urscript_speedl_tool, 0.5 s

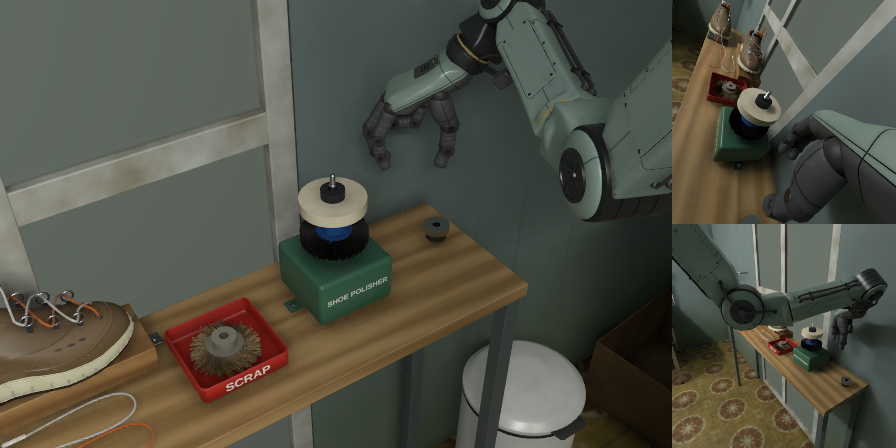R 104 640 995, 0 100 0, -100 0 8, 65, tips 20 14 149, 30 98 150, 9 98 150, -13 48 79. Camera 827, -1 61 79, 100 2 0

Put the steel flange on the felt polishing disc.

speedl(in_tool([-0.070, -0.081, 0.178, 0.01, 0.00, 0.24]), a=5)
rq_move(111)
set_thumb([0.000, 0.000, 0.000])
set_index([0.000, 0.000, 0.000])
set_middle([0.000, 0.000, 0.000])
set_ring([0.000, 0.000, 0.000])
